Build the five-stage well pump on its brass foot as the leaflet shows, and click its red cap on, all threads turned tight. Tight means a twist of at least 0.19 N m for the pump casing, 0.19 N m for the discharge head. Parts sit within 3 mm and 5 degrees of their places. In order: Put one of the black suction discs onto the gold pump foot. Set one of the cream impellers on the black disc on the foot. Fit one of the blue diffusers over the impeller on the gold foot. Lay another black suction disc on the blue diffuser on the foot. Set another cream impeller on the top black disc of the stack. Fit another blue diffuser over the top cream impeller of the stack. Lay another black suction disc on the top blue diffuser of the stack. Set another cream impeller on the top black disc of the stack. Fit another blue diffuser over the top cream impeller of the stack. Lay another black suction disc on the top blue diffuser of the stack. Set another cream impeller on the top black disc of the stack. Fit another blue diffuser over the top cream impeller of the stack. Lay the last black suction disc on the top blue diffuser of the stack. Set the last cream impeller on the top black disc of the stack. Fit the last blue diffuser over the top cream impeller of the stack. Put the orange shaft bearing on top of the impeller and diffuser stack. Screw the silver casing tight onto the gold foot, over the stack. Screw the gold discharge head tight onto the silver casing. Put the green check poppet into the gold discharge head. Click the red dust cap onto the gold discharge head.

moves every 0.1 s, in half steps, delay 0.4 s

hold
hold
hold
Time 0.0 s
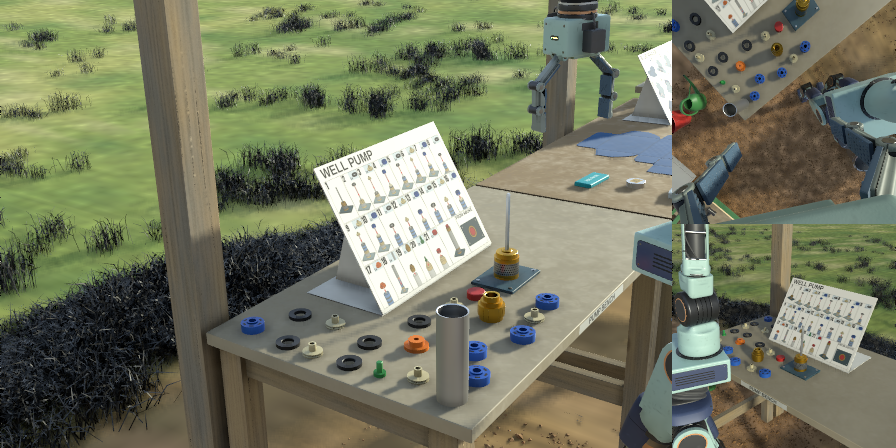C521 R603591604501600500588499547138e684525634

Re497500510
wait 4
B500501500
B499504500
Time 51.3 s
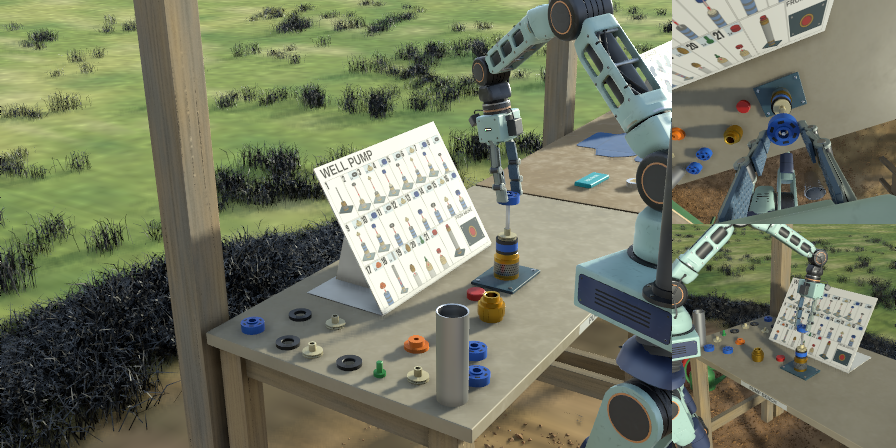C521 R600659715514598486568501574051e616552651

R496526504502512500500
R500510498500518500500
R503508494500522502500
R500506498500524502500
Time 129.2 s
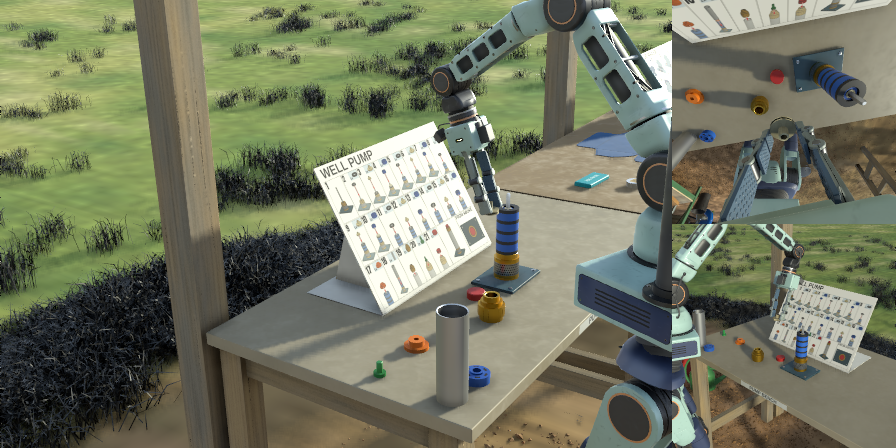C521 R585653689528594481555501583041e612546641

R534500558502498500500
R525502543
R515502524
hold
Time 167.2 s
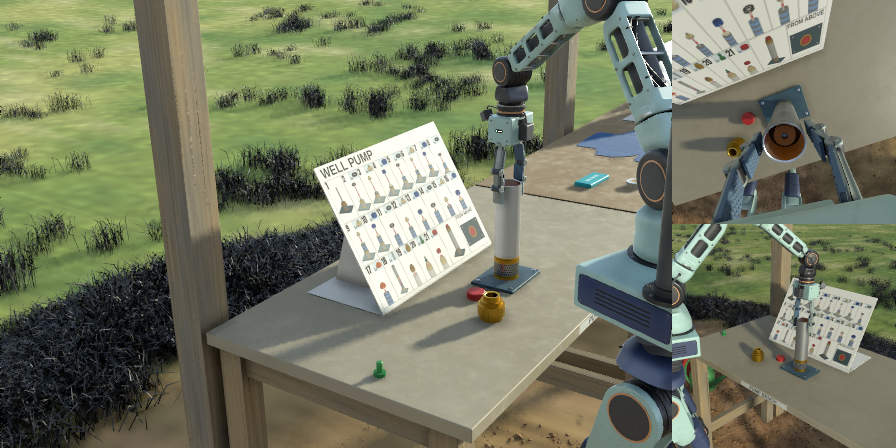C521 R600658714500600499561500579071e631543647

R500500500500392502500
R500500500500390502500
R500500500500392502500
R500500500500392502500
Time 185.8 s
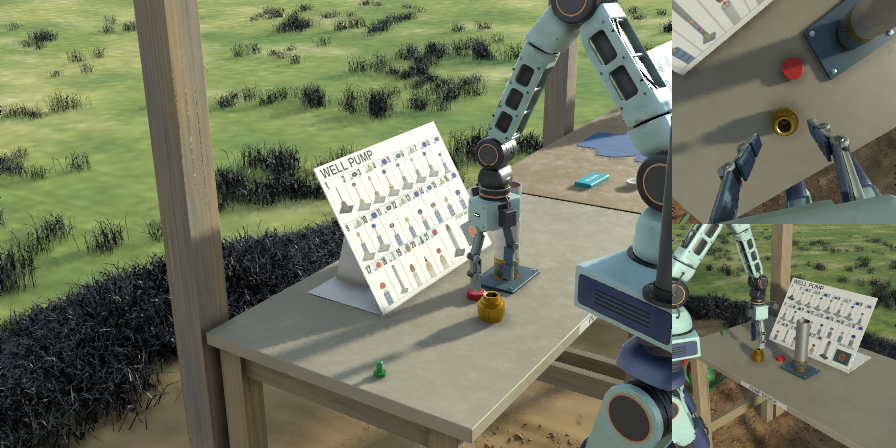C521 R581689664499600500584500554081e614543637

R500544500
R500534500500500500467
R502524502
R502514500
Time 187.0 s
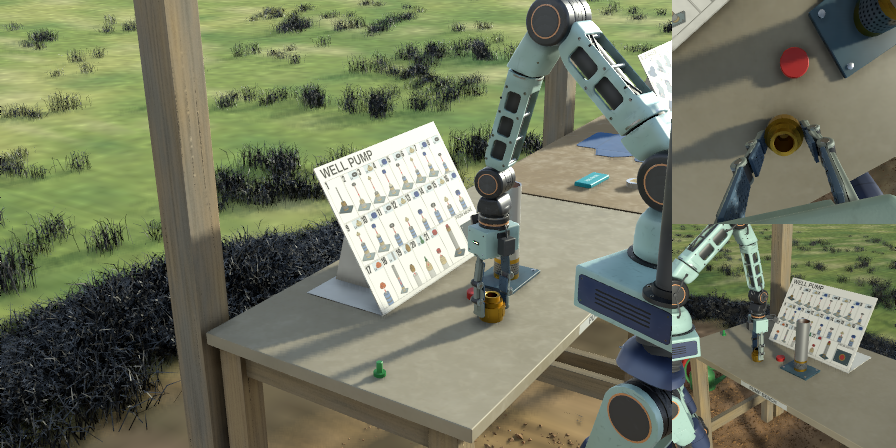C521 R581704664499600500585500553057e605553644

R507418527502434498500
R511420529500422496500
R510426531501418494500
R508430531499416494500
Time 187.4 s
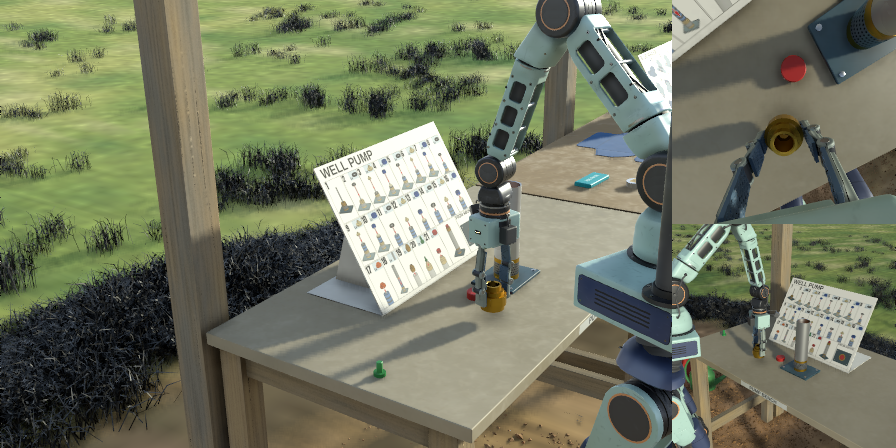C521 R582695667501600500576499565057e614545641

R509434529499416494500
R510436531498418496500
R510440531498418496500
R510444531497418494500
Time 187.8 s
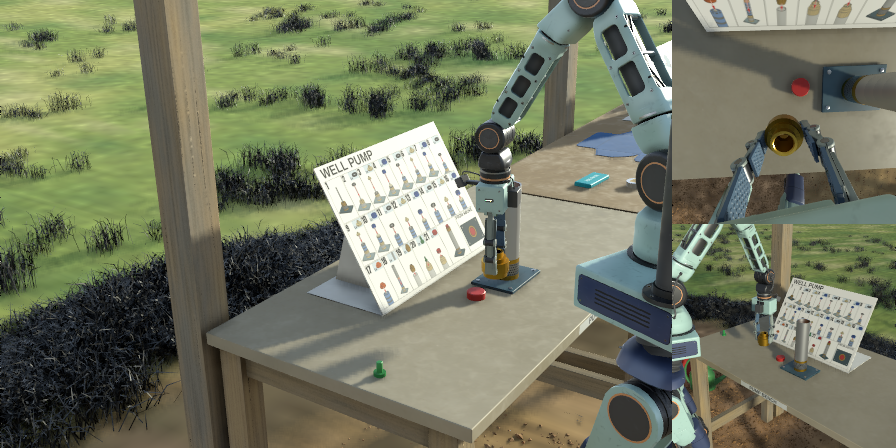C521 R585680673503600502535497594057e624540639

R510444533497418492500
R512444536497416492500
R514448538495418491500
R515448542495416491500
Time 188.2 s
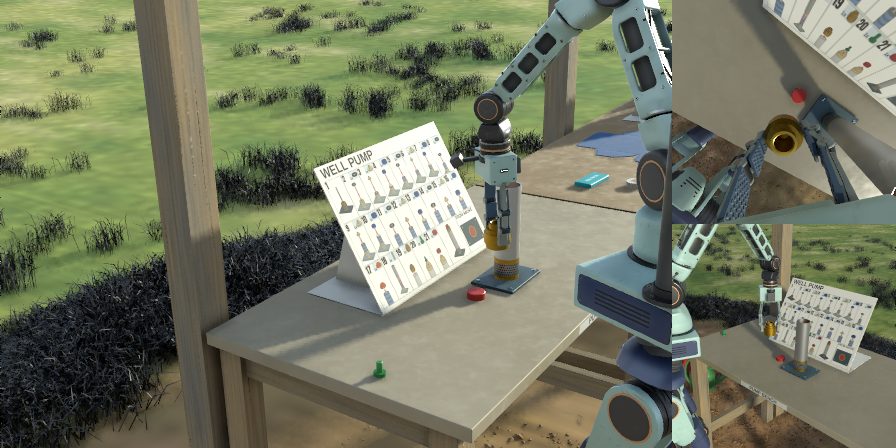C521 R587666679506600504473498596057e633537637

R515450546495416491500
R516452550493418491500
R518454556493418491500
R521462563493420491500e525518531
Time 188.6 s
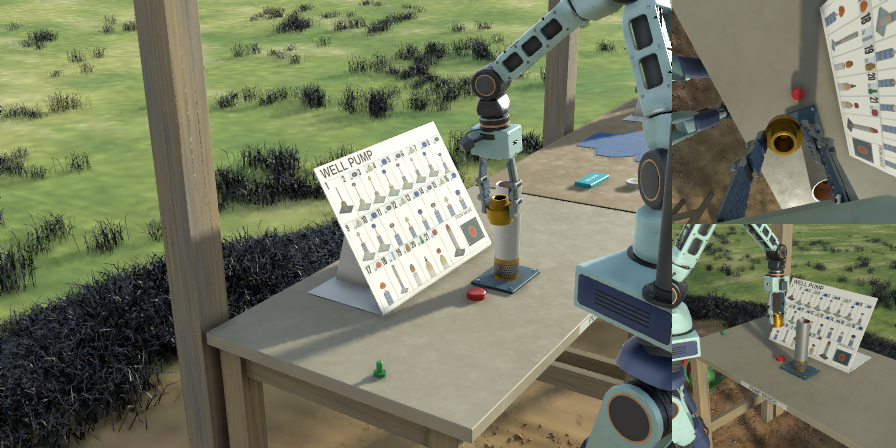C521 R590655687510599505422505562057e638536637

R522470567493424491500
R523480563493436491500
R520490557495450493500
R515496544498464496500
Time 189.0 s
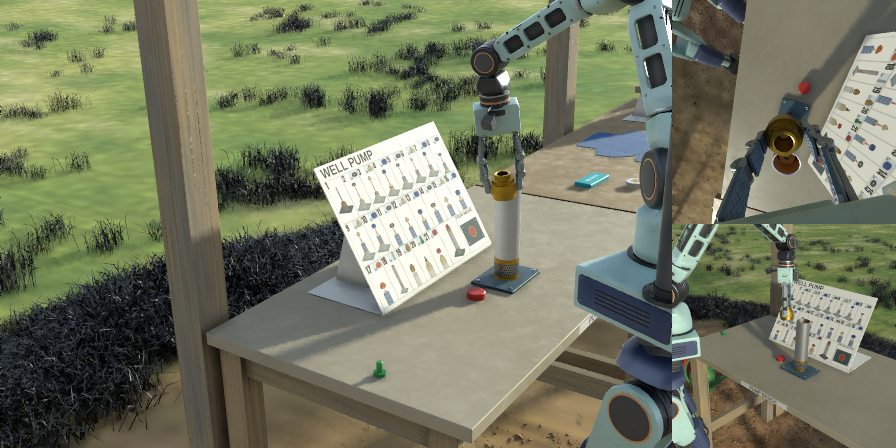C521 R593645698514599507401513504057e642538640

R509498525500480498500
hold
hold
R498496498500500498500
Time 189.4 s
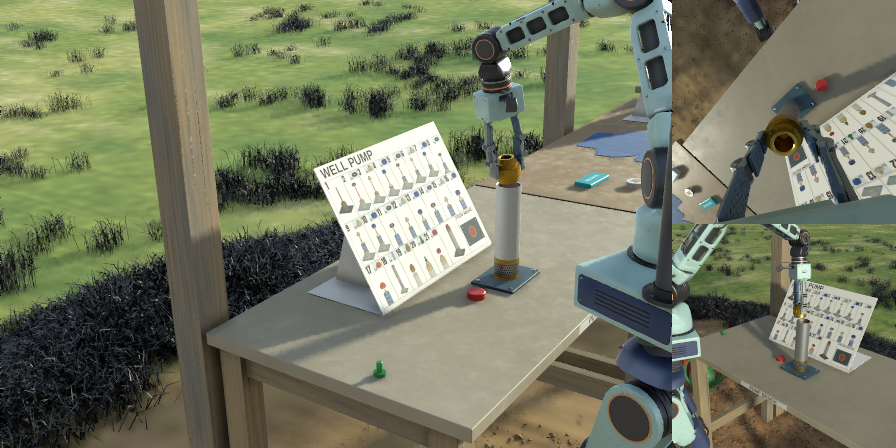C521 R598640712516598509412518457057e647543649

hold
R500502498
R500510498
R500514498
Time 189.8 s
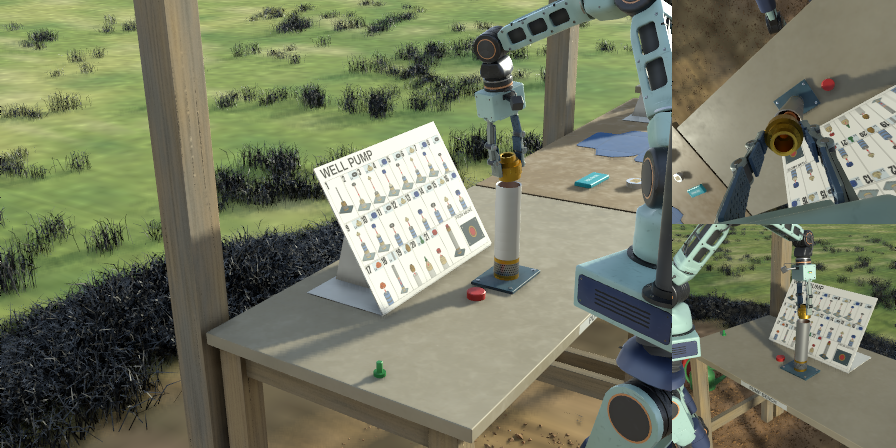C521 R599641715516598510416519449057e647544650

R500512498
R498506498
R496500496
R493498495
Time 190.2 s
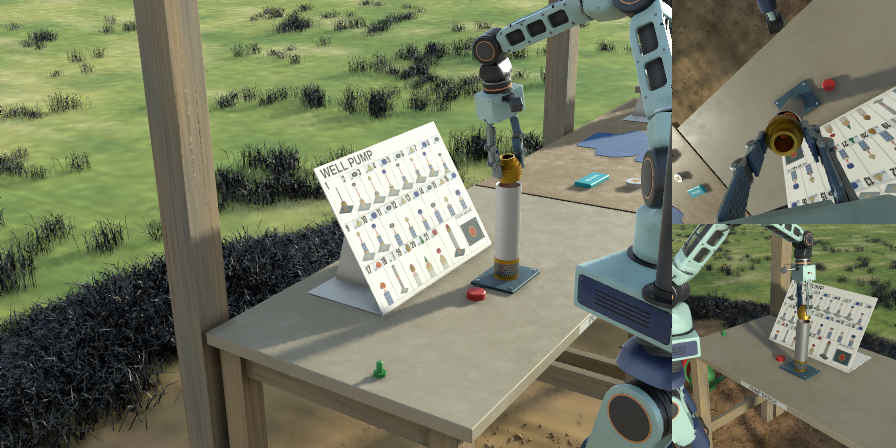C521 R599642715517598510416520449057e647545651

R493496495
R496498498497500506500
R500498500492500513500
R504502502488500521500
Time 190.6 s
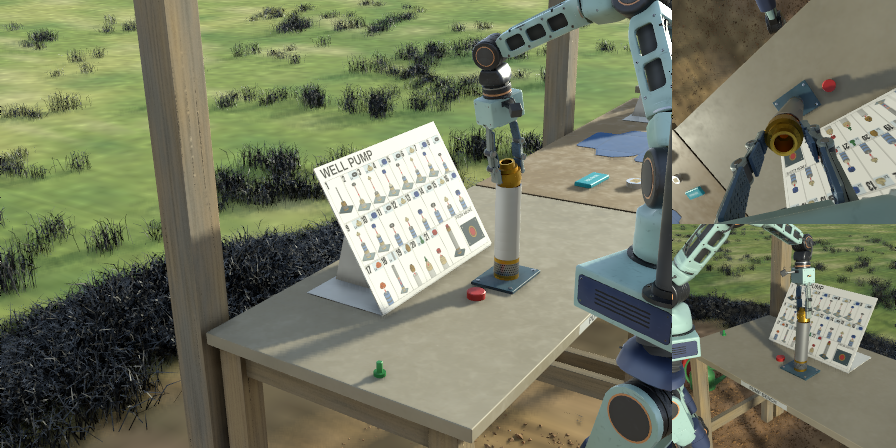C521 R599644714517598510416520449057e647545651

R507506505487500523500
R506506503490496517500
R502504500495488506500
R500502498498488500500
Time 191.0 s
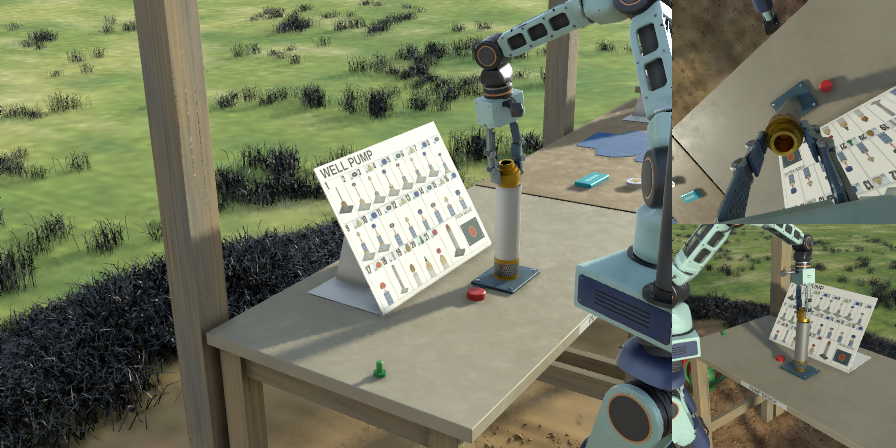C521 R599645714513599508416515449057e648546652

hold
hold
R500502498500542500500
R500502500500588500500
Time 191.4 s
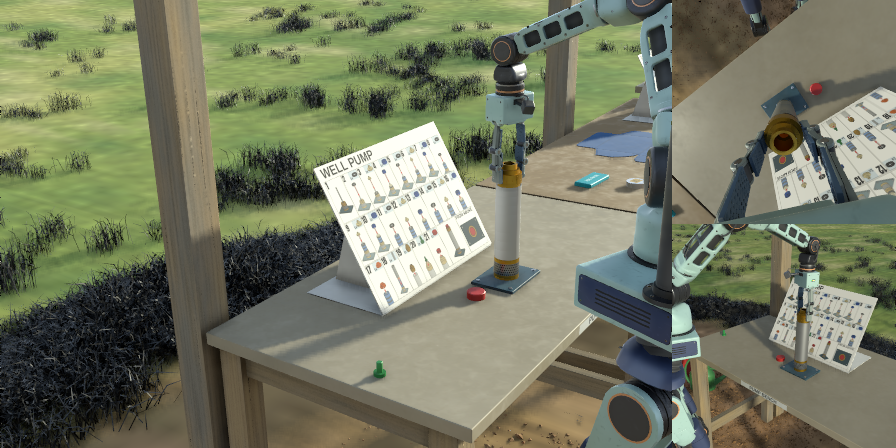C521 R600646715502600501417502445057e655548654

R500502500500608500500
R500502498502610500500
R498502498502608500500
R498502500502608500500
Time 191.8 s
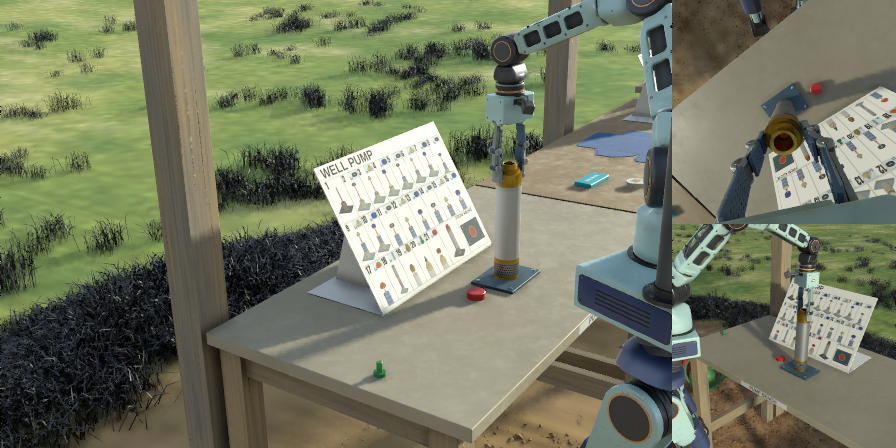C521 R600646715502600501412502453057e654547653

R498502500502608500500
R498502500502610500500
R498502500502608500500
R498502500502608500500
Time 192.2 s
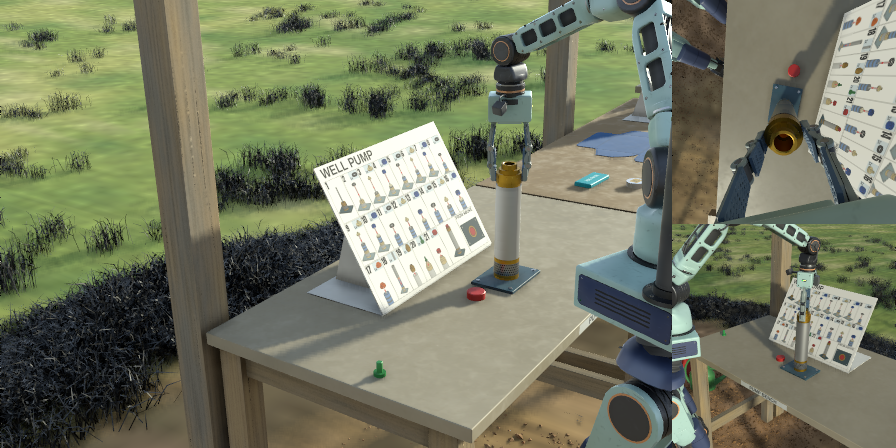C521 R600646715502600501405502532057e648544650

R498502500502608498500
R498502502504606498500e483496492
R498502502504606498500
R498502502504608500500
